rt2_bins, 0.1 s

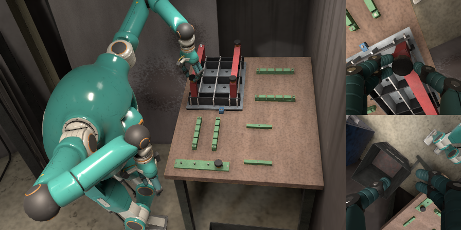R 310 -322 259, 0 0 -100, -68 73 0, 39, tips 0 -29 146, 12 27 147, -12 27 147. L 327 334 174, 1 0 -100, -88 48 -1, 31, tips 0 24 145, 12 -23 146, -12 -24 146. Base. Camera 652 -992 1267, -23 68 -69, 97 18 -14

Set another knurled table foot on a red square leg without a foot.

0 128 128 128 128 128 128 175 128 128 128 128 128 128 128 128 128 128 127 128 128 128 169 185 128 128 128 128 128 128 128 128 128 128 128 128
